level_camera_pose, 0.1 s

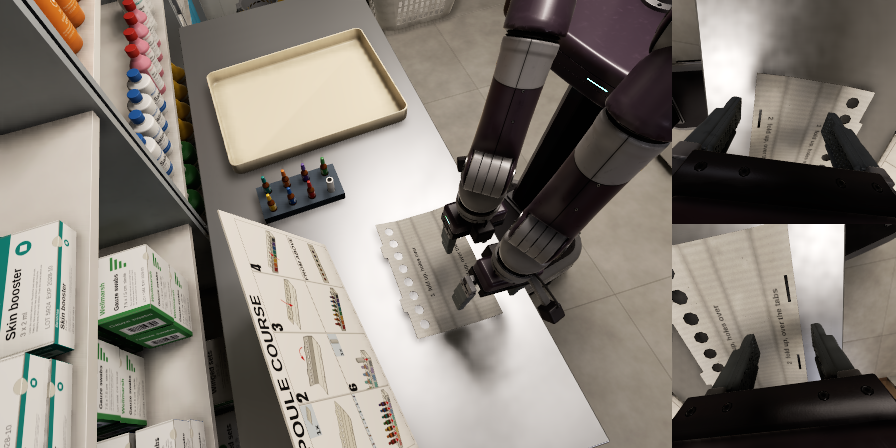R 186 730 357, 3 100 0, 96 -3 27, 61. L 206 731 247, -11 99 -3, -96 -11 -27, 94. Base. Camera 794, -8 87 48, 100 9 0
R547682339503600500596497527061 L552683312489599497404489473094 B500500500

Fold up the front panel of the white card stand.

R546683339 L551684312
